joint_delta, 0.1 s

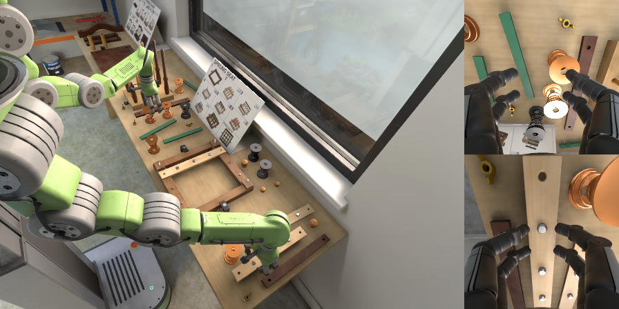R joints 25 7 42 29 152 93 36, 499 -396 37, 0 0 -100, -1 100 0, 33, tips 19 -23 146, 18 26 146, -18 25 146, -18 -24 146. L joints 33 -2 52 43 143 113 21, 463 441 114, 0 0 -100, -1 100 0, 66, tips 18 41 147, 18 -41 147, -18 -41 147, -18 41 147. Torso joints 812. Base. Camera 192 -547 911, 42 51 -75, 83 -54 9

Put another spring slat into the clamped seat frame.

R497448587531462587465485t500526488i500461481m500461481r500537481 L500500500500500500500501t500500500i500500500m500500500r500500500 B500500500
